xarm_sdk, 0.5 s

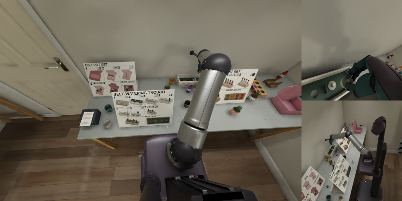R 708 -337 985, 4 -5 -100, 64 -76 6, 7, tips 15 34 124, 23 55 125, 5 58 125, -10 43 55, -22 42 51. Base. Camera 13 150 1589, 54 -4 -84, -6 -100 0
arm.set_servo_cartesian([707.9, -336.6, 984.6, 176.5, 0.1, 40.1])
arm.set_gripper_position(61)
arm.move_thumb(14.8, 34.5, 124.2)
arm.move_index(23.4, 55.3, 124.9)
arm.move_middle(5.5, 57.5, 125.3)
arm.move_ring(-10.1, 42.6, 55.4)
arm.move_little(-22.1, 42.0, 50.6)
base.move(0.0, 0.0, 0.0)

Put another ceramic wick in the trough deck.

arm.set_servo_cartesian([708.0, -336.9, 984.7, 176.5, 0.0, 40.1])
arm.set_gripper_position(0)
arm.move_thumb(16.2, 48.7, 120.1)
arm.move_index(21.5, 47.0, 121.5)
arm.move_middle(5.5, 49.5, 121.3)
arm.move_ring(-10.5, 42.0, 55.7)
arm.move_little(-21.7, 42.0, 50.5)
base.move(0.2, 44.4, 0.0)
